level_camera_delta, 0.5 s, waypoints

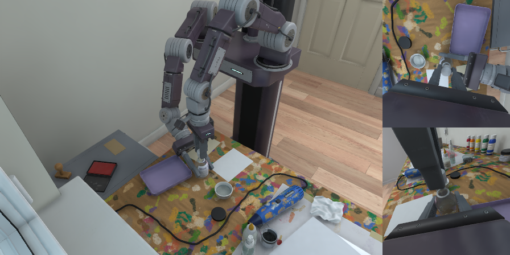R 7 779 657, 49 44 -75, -84 0 -54, 50. L -2 694 671, 0 100 0, -45 0 89, 27. Camera 817, -3 65 76, 100 5 0

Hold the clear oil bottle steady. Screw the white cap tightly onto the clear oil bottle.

R500500500500500500494 L500513501500500500490
